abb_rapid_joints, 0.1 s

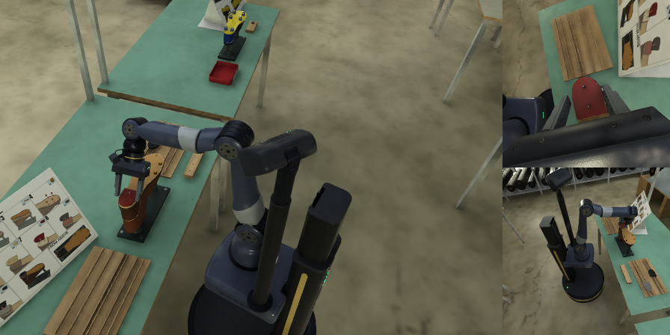R joints -8 20 78 31 86 -100, 449 175 209, -13 51 -85, 97 26 0, 61. Torso joints 369. Base. Camera -262 831 1318, 28 -64 -72, -88 -48 8
MoveAbsJ [-8.4,19.8,78.4,31.5,86.4,-99.7], vmax, fine, tool0;
g_MoveTo 60.7;
Set_torso [369.3];
Set_base [0.0,0.0,0.0];

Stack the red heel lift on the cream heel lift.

MoveAbsJ [-8.4,19.8,78.0,31.4,86.8,-99.4], vmax, fine, tool0;
g_MoveTo 67.7;
Set_base [0.1,-0.1,0.0];
